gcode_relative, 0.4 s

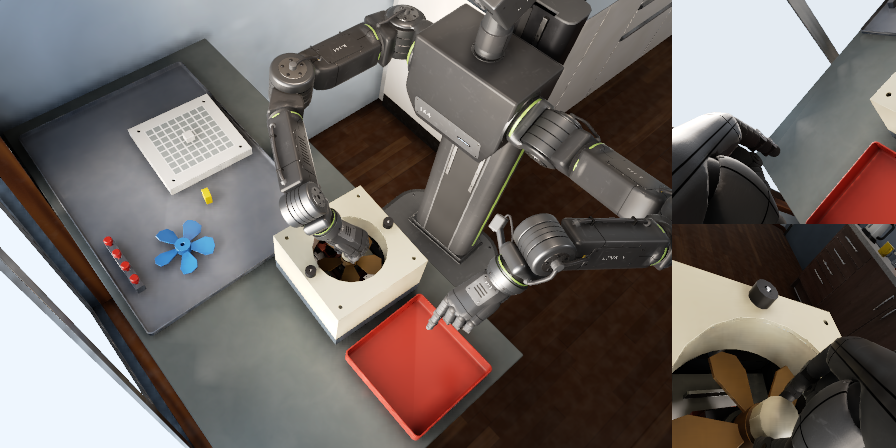R 481 61 120, -1 0 -100, -64 77 0, 16, tips 13 20 104, 12 59 105, 5 38 53, -8 36 47, -18 35 43. L 503 322 289, 0 0 -100, -97 26 0, 61, tips 13 11 103, 13 -89 104, 5 -36 63, -8 -33 56, -18 -33 50. Base. Camera 920 417 1138, -39 -36 -85, -73 68 5

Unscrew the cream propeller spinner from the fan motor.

T1 G91 G1 X0.0 Y0.1 Z-0.2 A-0.3 B-0.1 C-40.0 S20.1
T1 M100 (thumb) 1.9 -12.3 2.2
T1 M100 (index) -1.3 11.7 2.1
